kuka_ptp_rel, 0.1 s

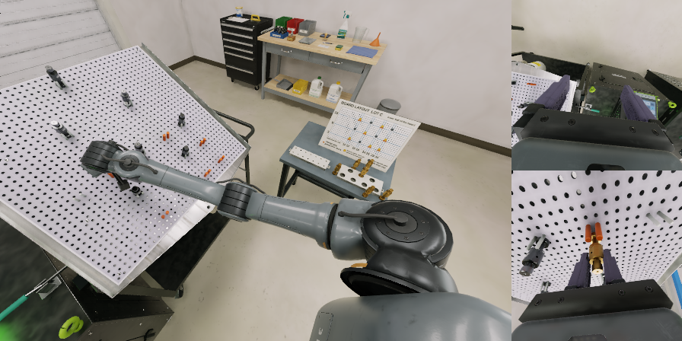R joints 61 -1 -22 53 -3 -64 26, 841 -127 1156, 77 -3 -63, 4 100 0, 26. L joints -11 146 40 115 -75 55 149, 383 261 1338, 0 0 -100, 0 100 0, 94. Torso joints 485. Base. Head -60 52. Camera 198 -65 1611, 31 -53 -79, -86 -51 0

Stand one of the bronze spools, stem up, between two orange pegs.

R: PTP_REL {A1 -0.15, A2 -0.04, A3 -0.18, A4 -0.34, A5 0.16, A6 0.46, A7 0.04}
R: GRIP(0.0)
